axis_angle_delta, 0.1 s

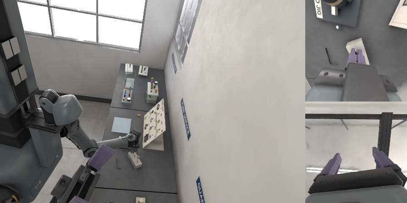R 411 -249 1069, 38 0 92, 3 100 -2, 94. L 390 561 70, 0 0 -100, 98 18 0, 8. Base. Camera 487 -424 1398, -2 79 -62, 97 16 17

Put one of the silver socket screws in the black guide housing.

left position: 0.0 0.0 2.3; rotation: 0.92 -0.36 -0.12 0.1; gripper: 0.0
base: 0.0 0.0 0.0
